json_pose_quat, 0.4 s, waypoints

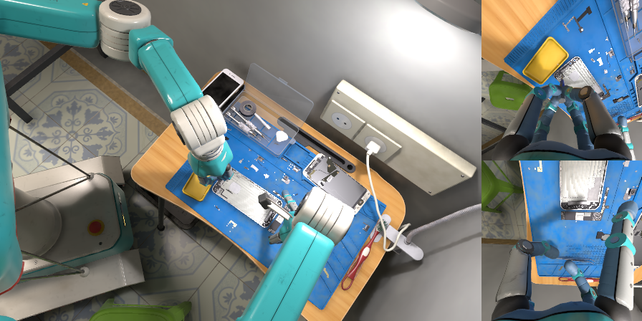R 640 -271 81, 0 0 -100, 99 -14 0, 16, tips 0 -15 111, 93 0 111, 0 14 111, -95 0 110. L 525 -95 93, 8 -7 -99, 73 69 1, 3, tips 0 8 123, 8 0 123, 0 -8 123, -9 0 124. Base. Camera 474 -329 785, 15 33 -93, 95 -30 5
{"right": {"position": [0.640, -0.271, 0.081], "rotation": [0.002, -0.756, -0.655, 0.000], "gripper": 0.016, "thumb": [0.000, -0.015, 0.111], "index": [0.093, 0.000, 0.111], "middle": [0.000, 0.014, 0.111], "ring": [-0.095, 0.000, 0.110]}, "left": {"position": [0.525, -0.095, 0.093], "rotation": [0.053, 0.396, 0.916, -0.016], "gripper": 0.003, "thumb": [0.000, 0.008, 0.123], "index": [0.008, 0.000, 0.123], "middle": [0.000, -0.008, 0.123], "ring": [-0.009, 0.000, 0.124]}, "base": [0.000, 0.000, 0.000]}

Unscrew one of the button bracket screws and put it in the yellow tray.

{"right": {"position": [0.640, -0.271, 0.080], "gripper": 0.015, "index": [0.096, 0.000, 0.108], "middle": [0.000, 0.015, 0.111], "ring": [-0.097, 0.000, 0.109]}, "left": {"position": [0.525, -0.094, 0.100], "rotation": [0.054, 0.405, 0.913, -0.014], "gripper": 0.000, "thumb": [0.000, 0.001, 0.119], "index": [-0.004, 0.002, 0.116], "middle": [-0.001, 0.003, 0.117], "ring": [0.004, 0.002, 0.117]}}
